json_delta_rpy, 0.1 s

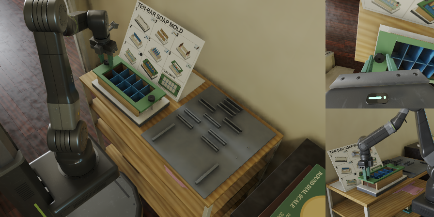R 408 268 834, 0 0 -100, 36 -93 0, 37. Base. Camera -101 -710 1824, 41 47 -78, 75 -66 0

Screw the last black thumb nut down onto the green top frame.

{"arm": {"rotation": {"roll": -0.1, "pitch": 0.1, "yaw": 0.2}, "grip": 0.00}}
